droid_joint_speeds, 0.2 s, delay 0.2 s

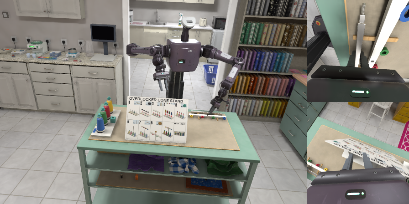R joints 112 65 -97 101 -68 -2 -68, 606 -297 1152, 56 14 -82, 26 -97 1, 30. L joints 75 51 -103 95 -56 7 26, 438 178 833, -10 -34 -94, 96 -27 0, 13. Torso joints 779. Base. Camera 2032 -651 1808, -87 17 -46, 17 98 4

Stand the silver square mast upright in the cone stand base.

[0.00, 0.00, 0.00, 0.01, 0.00, 0.00, 0.00, 0.73, 0.12, 0.09, 0.07, 0.16, -0.14, 0.02, 0.09, 1.00, 0.000, 0.000, 0.000, 0.00]
